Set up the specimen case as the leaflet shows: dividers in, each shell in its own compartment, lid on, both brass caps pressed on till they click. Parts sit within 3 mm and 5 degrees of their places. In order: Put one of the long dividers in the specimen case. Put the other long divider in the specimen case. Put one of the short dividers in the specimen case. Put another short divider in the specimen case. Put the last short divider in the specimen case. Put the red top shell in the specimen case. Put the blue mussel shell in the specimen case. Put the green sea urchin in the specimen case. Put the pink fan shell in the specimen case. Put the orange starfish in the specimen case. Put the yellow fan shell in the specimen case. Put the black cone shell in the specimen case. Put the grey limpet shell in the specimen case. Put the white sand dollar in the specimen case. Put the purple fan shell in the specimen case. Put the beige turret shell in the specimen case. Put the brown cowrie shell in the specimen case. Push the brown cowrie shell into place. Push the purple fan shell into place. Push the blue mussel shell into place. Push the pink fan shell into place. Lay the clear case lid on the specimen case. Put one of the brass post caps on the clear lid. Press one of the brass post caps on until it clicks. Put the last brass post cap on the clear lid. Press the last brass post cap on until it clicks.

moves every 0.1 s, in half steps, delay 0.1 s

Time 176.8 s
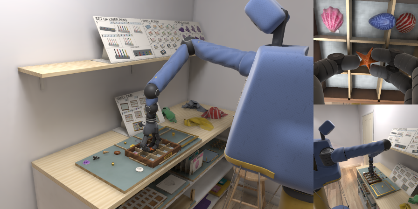C518 R496680592500600500562500578016t500479658i515518660m485518660e553531659

Rt500499500i500501500m500501500
Rt500498500i500503500m500503500
Rt500496500i500504500m500504500
Rt500490500i500510500m500511500
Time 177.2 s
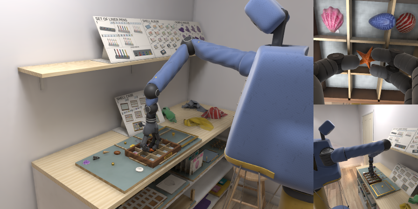C518 R496680592500600500562500578017t500478659i515518660m485518660e553531659

Rt500487501i500514500m500514500
Rt500490501
hold
hold
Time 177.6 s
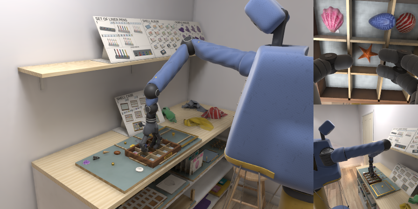C518 R496680592500600500562500578042t500466659i515531660m485531660e553531659

Rt500500499
hold
hold
R497482500i500499500m500499499
R490470507501496501500t500504499i500496499m500496498
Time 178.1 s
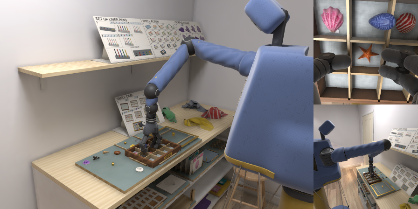C518 R496680592500600500562500578046t500465659i515534660m485533660e553531659

R465470530501488501500t500500501i500499500m500499500
R439480555500478500500t500506498i500494499m500494499e500482494
R419490575500472500500t500501500i500500501m500500501
R410498582500470500500
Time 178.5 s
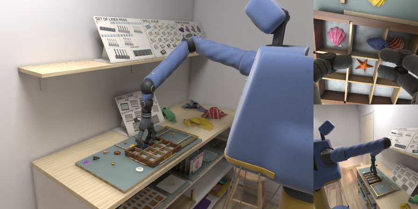C518 R486675601500600500553500585039t500468658i515530659m485530659e554526658

R417512575500472500500t500498501e484528493
R435526562501476501500e484552499
R464534537503486503500e489550500
R486534512e490540499
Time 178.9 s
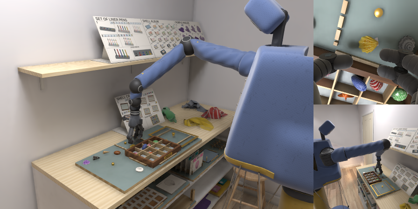C518 R470679616501600499535501594041t500467659i515531660m485531660e551530657

R500520497
R503504494501500501500
R501498496
hold
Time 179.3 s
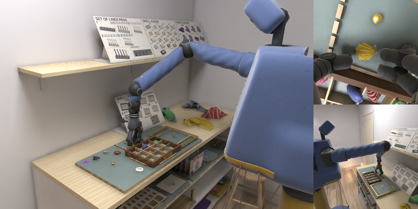C518 R470683617500600500534500594041t500467659i515531660m485531660e550535657

Rt500498500i500502500m500502500
hold
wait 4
R503504497500508500500
R503512497500514500500
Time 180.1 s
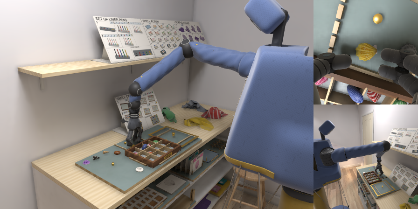C518 R469683617500600500535500594045t500466659i515533660m485533660e550535657

R503520497500512500500
R503522497500506500500
R503520497
R500512497
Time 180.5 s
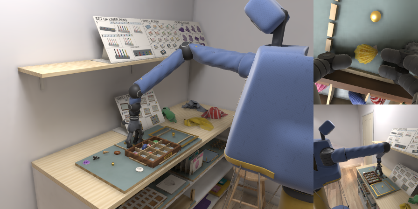C518 R470687617500600500542500591045t500466659i515533660m485533660e550539657

R500504497
hold
hold
Rt500507500i500492500m500492500
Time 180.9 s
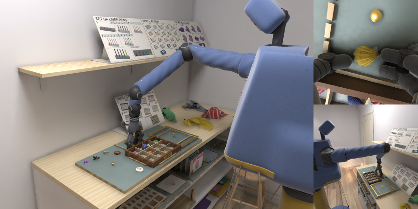C518 R470689617500600500542501591044t500466659i515533660m485533660e550540657

Ri500490500m500490500
Ri500495500m500495500
Rt500501500m500496500
Rt500500499m500501500
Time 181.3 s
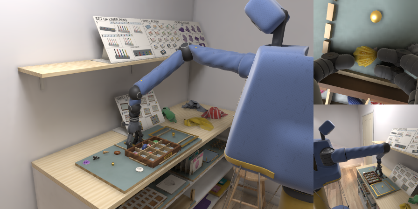C518 R470689617500600500542500591033t500471659i515528660m485525660e550540657

Rt500501498i500497499m500499499
Rt500503498i500496499m500499499
hold
Rt500504499i500495499m500498500
Rm500498500
hold
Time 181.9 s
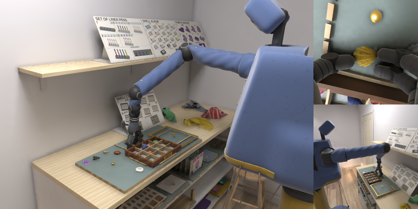C518 R470689617500600500542500591032t500471658i515528660m485523659e550540657

Rt500504499i500494499m500498500
hold
R503496497
R503490497
R501478496t500505498i500493498
R500462497
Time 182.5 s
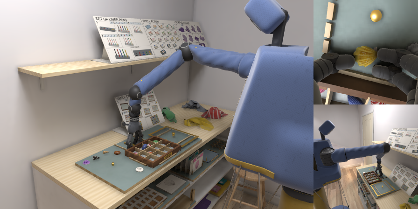C518 R470688617500600500542500591031t500471659i515528661m485521659e550539657

R507448496500512500500
R520436491500532500500
R536446485499556499500
R546470481499576499500e533526532
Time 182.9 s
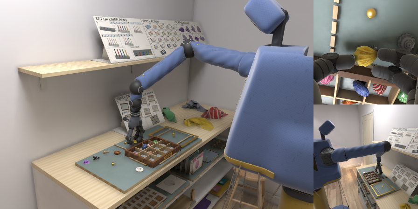C518 R472678616499600500552500586031t500471659i515528661m485521659e554534660

R553492479499588499500e535540533
R555498478499590499500
R553500476499590499500
R552496478501590499500
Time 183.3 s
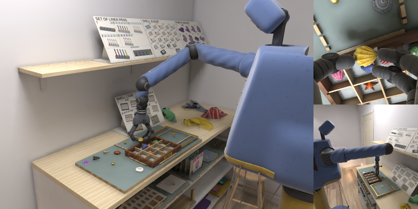C518 R483675612499600500592501540031t500471659i515528661m485521659e562539667

R552498478500588497500e526526519
R552498478499586499500e526524519
R552498478499586499500e529524522
R552498478499586499500e527524518
